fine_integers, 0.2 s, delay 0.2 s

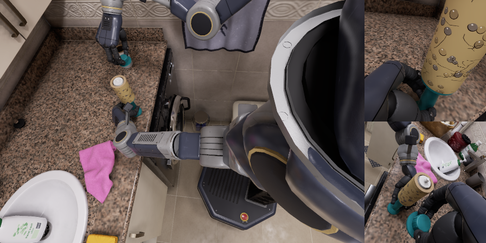R 569 -97 1100, 0 0 -100, -1 100 0, 23, tips 15 28 124, 23 65 125, 6 66 125, -10 43 56, -22 41 51. L 544 -4 927, -1 -79 -62, -100 1 0, 19, tips 14 -30 124, 23 -63 125, 6 -65 125, -10 -43 56, -22 -42 51. Base. Camera 157 291 1595, 23 -39 -89, -93 -35 -9
56924,-9725,110021,134,-31370,15,2288,1473,2790,12401,2345,6537,12486,638,6619,12489,-989,4290,5567,-2161,4143,5118,54401,-372,92656,16690,-16867,8182,1903,1449,-2974,12365,2322,-6284,12496,579,-6470,12516,-964,-4265,5595,-2186,-4183,5075,0,0,0

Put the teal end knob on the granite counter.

57336,-11512,103866,-4513,-31113,57,748,1576,4188,12002,2274,6147,12380,615,5776,12151,-1001,4314,5525,-2120,4142,5127,54217,-411,92249,16678,-16866,8125,401,1449,-5774,11265,2147,-4780,11912,579,-4969,11916,-974,-4287,5588,-2153,-4185,5068,-1,-2,0
